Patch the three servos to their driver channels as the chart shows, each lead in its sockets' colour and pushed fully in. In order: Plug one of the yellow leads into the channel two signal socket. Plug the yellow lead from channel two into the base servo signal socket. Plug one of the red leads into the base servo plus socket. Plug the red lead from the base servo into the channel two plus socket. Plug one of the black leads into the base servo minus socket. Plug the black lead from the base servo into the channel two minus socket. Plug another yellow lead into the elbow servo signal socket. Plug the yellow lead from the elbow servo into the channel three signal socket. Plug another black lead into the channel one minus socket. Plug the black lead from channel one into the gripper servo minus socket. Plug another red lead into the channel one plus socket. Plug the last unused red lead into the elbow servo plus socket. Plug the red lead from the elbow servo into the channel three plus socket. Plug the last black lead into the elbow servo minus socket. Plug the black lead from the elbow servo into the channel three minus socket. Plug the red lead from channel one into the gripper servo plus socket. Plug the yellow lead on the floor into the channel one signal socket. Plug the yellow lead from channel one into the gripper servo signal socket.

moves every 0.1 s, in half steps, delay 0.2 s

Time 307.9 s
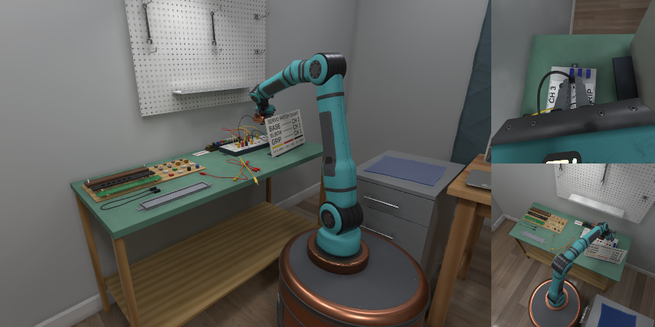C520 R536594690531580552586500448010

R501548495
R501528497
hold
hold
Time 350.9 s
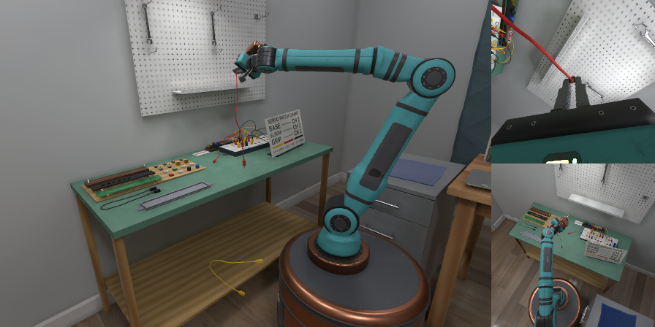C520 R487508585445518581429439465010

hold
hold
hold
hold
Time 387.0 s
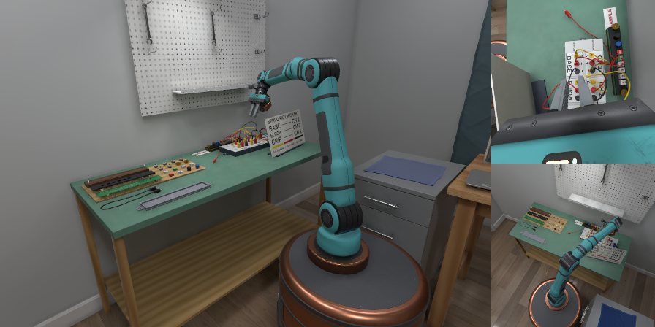C520 R505573657469586460421499561019

R424494377504488468500
R423500380506488467500
R421504382508488466500
R421506382508488466500
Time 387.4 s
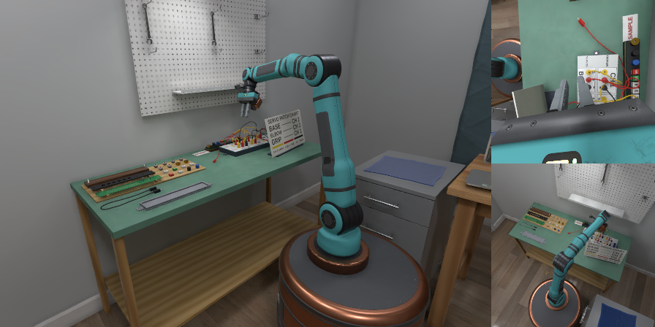C520 R493571638487591461418512556019

R421508382511488466500
R421510384514490467500
R422510384517490468500
R423510385520490468500
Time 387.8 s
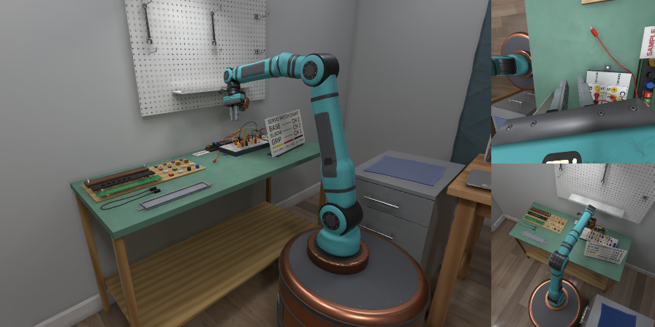C520 R480573619507594466418525552019

R423510385523488469500
R423510386525488472500
R424510387526490474500
R423510388530490476500
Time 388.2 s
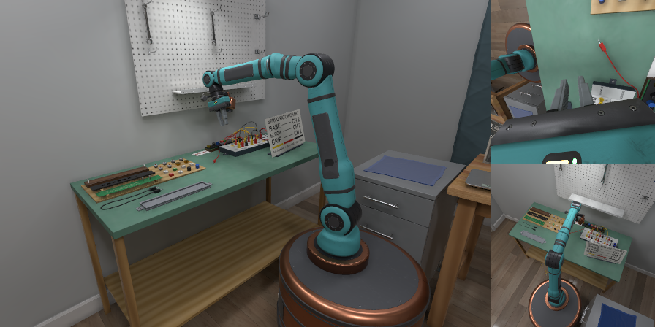C520 R467575601526594478421534551019

R423510388531490478500
R422512389533490478500
R421516390535492481500
R421518392536492482500
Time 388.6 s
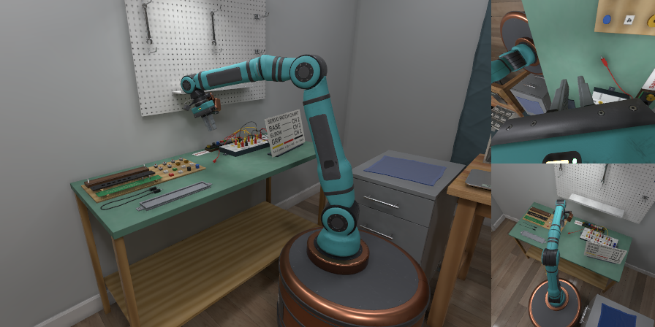C520 R455577583540592495423536552019

R419522393537492486500
R418524394538492487500
R417528397540492490500
R416530398541494492500
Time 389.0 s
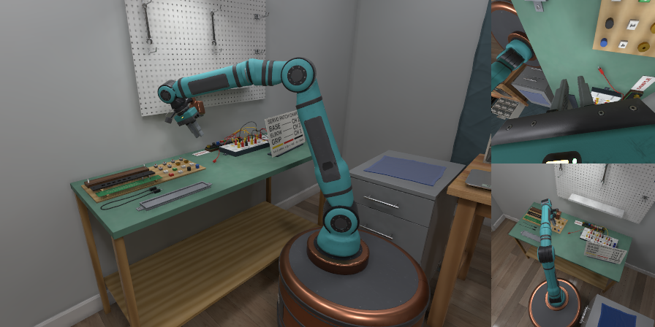C520 R441580566548586516424533555019

R413534400542494496500
R413538401542494498500
R410540403543494499500
R411542405542494502500
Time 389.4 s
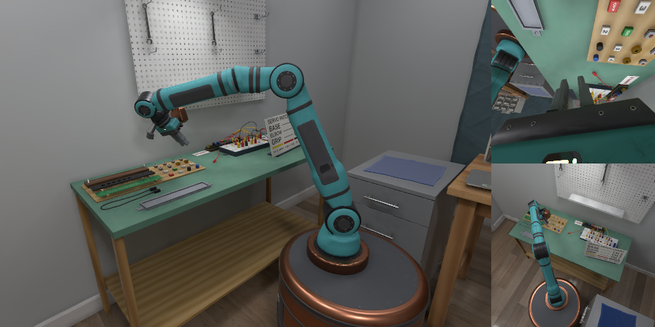C520 R427585549551578537423523559019

R409544406542494505500
R409548406541494506500
R411554407537494508500
R418562412533494507500
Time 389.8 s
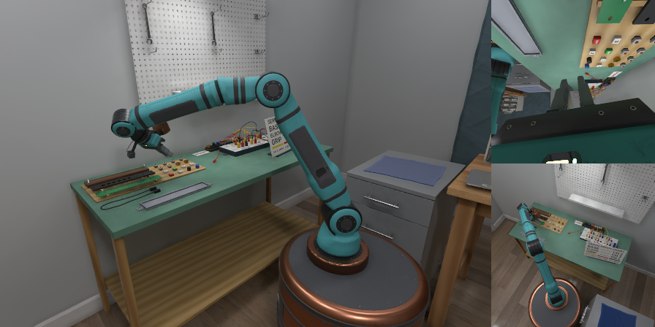C520 R413592534549567556421508560019

R437572432524496502500
R460582455514496495500
R480578477506498491500
R493566490503498490500
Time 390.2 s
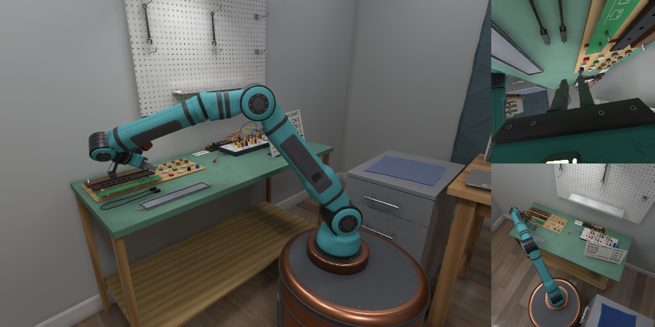C520 R400603521546557568419496559019

R499544496501500492500
R502526499
R502510499
hold
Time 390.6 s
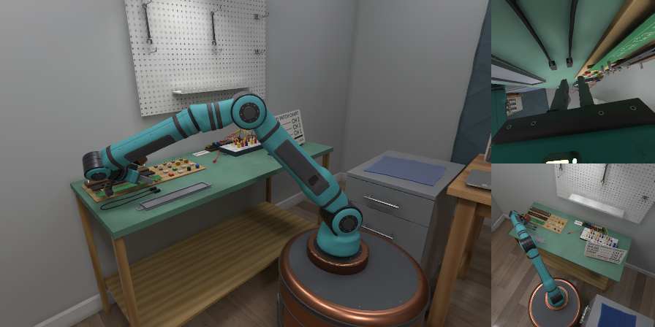C520 R398613519549553569418499558019

hold
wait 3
R504496502
hold
hold
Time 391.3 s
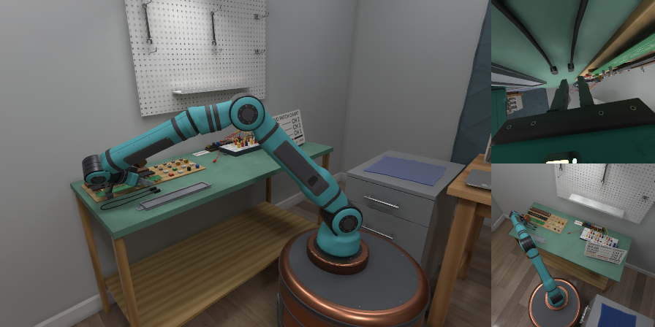C520 R398614519549553569419500558019

R504498502
hold
hold
hold
R505512504498502501504
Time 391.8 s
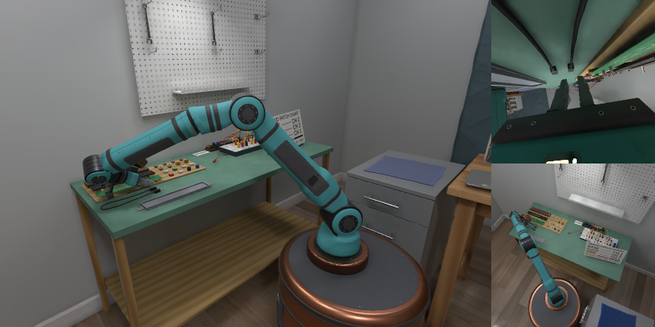C520 R398615519549553569419500558019

R508526507497506502500
R510536510
R510532510
R508520507
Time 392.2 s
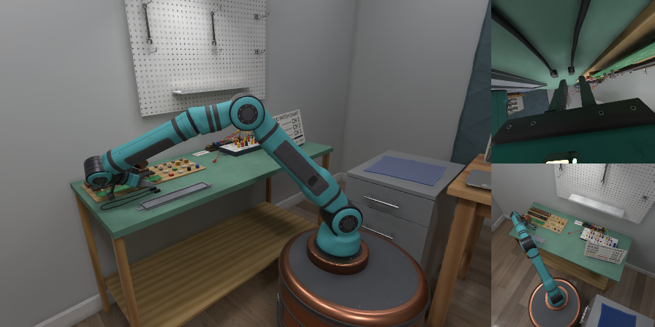C520 R399618520550554567420500560023

hold
hold
hold
hold
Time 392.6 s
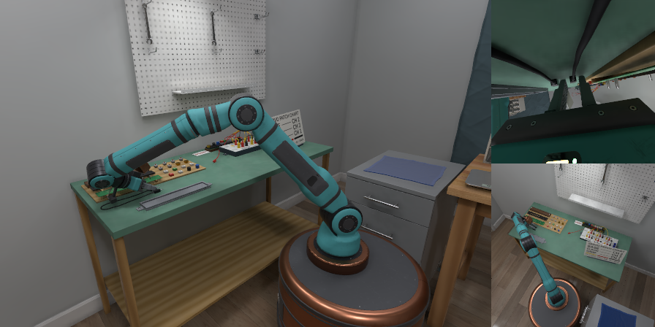C520 R399621521550555567420500560023

R502498499500500500477
hold
hold
hold
hold
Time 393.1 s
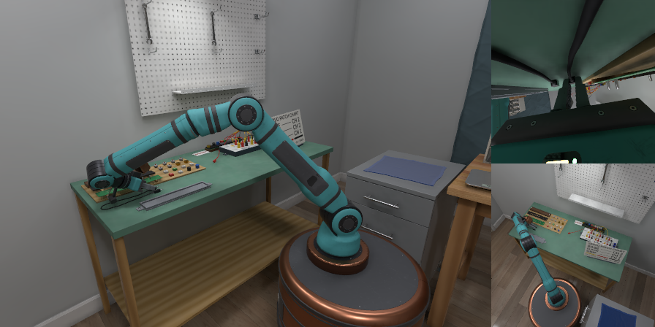C520 R399621521550555567420500560010

hold
R508478504500500503504
R516458508498500504500
R534432514490500503500
R552414520480498500500
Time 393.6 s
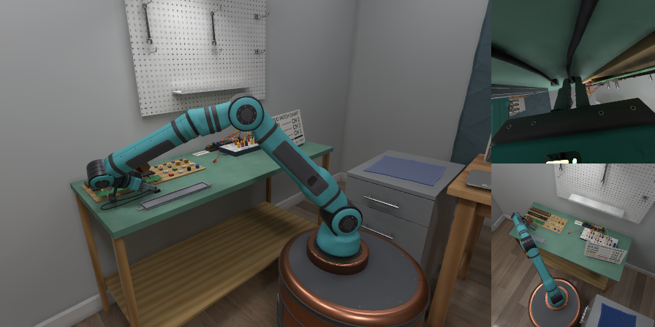C520 R400619521550555567420499560010

R569402527469496499500
R580396531463494498500
R590394534460492498500
R593396538459492498500
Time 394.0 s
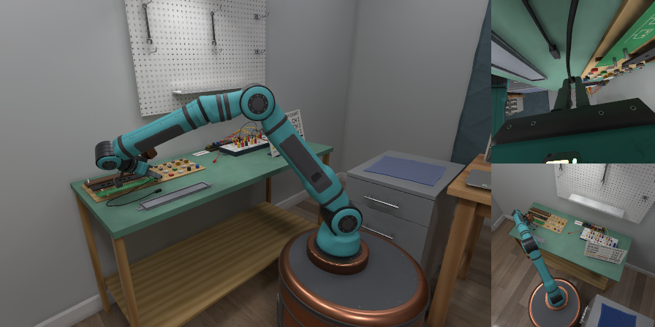C520 R409605525549564559419508558010

R595400542457492499500
R598406546458492500500
R603414554458492502500
R606422558459492502500
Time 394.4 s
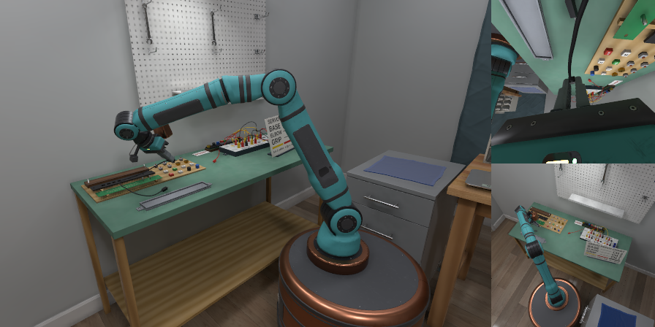C520 R424589532547576545417521551010

R609430565460492503500
R608440569461494504500
R610448575462494505500
R611456579462496505500
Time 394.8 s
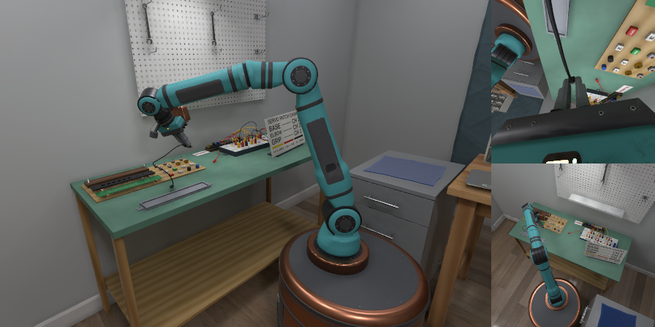C520 R441578542544585529414531541010

R611464583464498508500
R610470583465500509500
R610472585466502512500
R609474587469502514500
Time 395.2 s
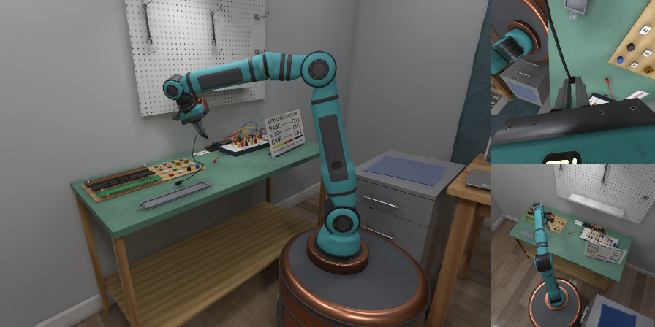C520 R458572555541591511412535533010

R606476591470504517500
R602480593472506518500
R595482601475508519500
R589486608477508520500
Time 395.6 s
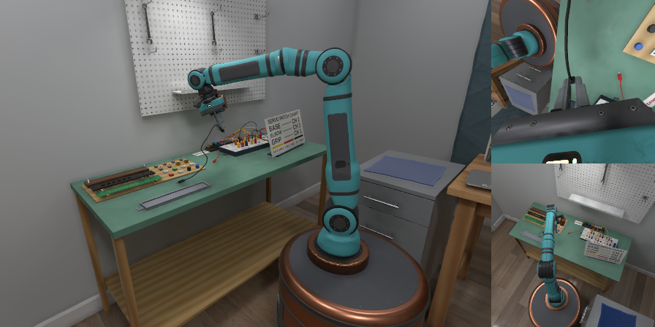C520 R475569569533594494410533529010

R581490615478508522500
R572494620479508521500
R562498625480508523500
R553502630482508524500
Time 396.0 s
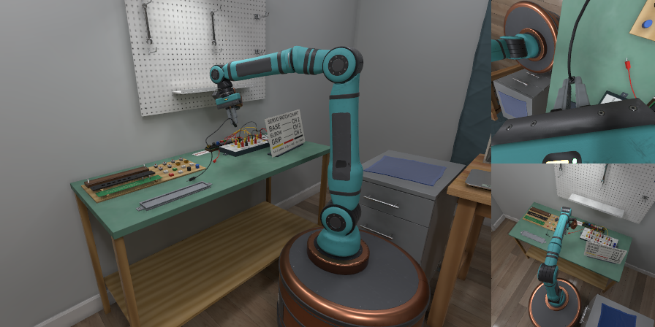C520 R488568587521596479408526529010

R542506634485506526500
R535510638487506525500
R529512638489504526500
R526514641490502526500
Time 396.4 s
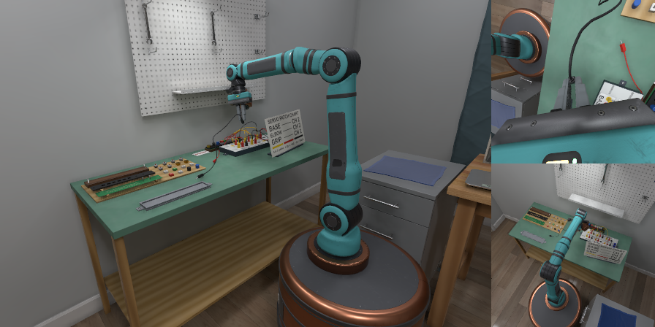C520 R495568608507595469406516530010

R526516641492502528500
R526518641494502527500
R530520640496502527500
R533524636497502524500
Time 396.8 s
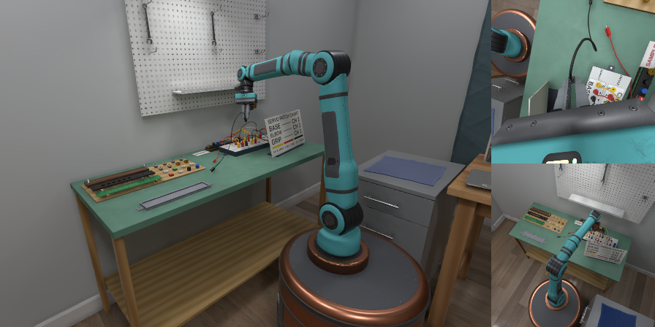C520 R499571631492593464405504531010

R542534631497504522500
R550544623496504520500
R565560603494508513500
R577574584489512506500
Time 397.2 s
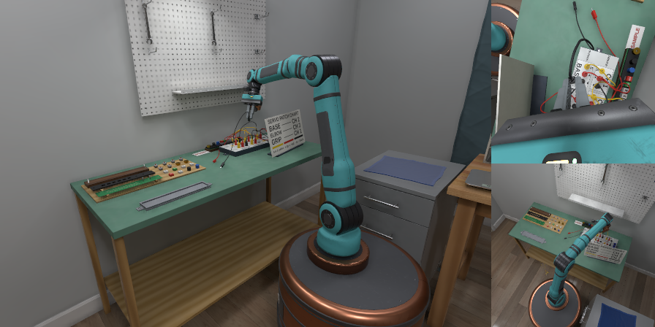C520 R505576653480590462406493533010

R581590563485514499500
R576598551483514495500
R549600543483510494500
R520596537484504494500
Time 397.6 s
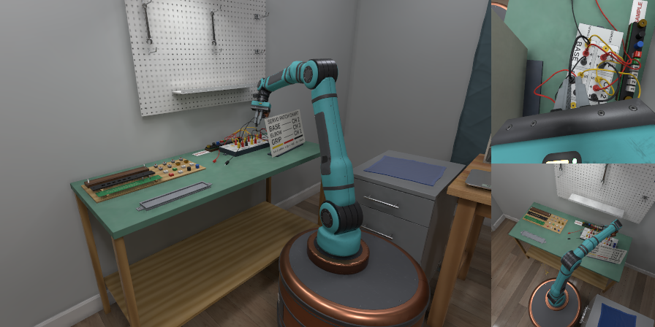C520 R517590665475587457408493540010

R496582530489500494500
R485564524492498497500
R488540516
R491522508497500499500
